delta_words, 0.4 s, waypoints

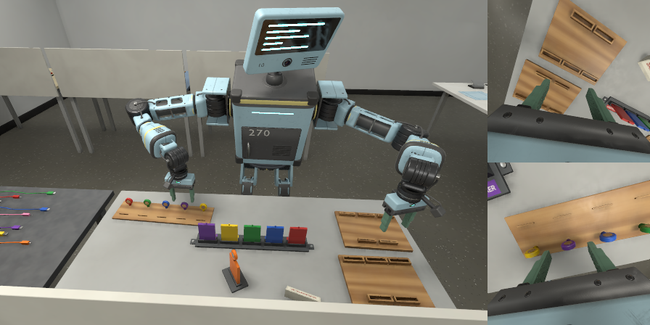R -254 745 847, 0 100 0, -100 0 9, 70. L 486 620 584, 0 100 0, -98 0 -22, 70. Base. Camera 816, 0 55 83, 100 -1 0

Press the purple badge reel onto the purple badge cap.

R right 1 down 10 tipaway 0 close 30 L right 0 tipaway 0 B500500500
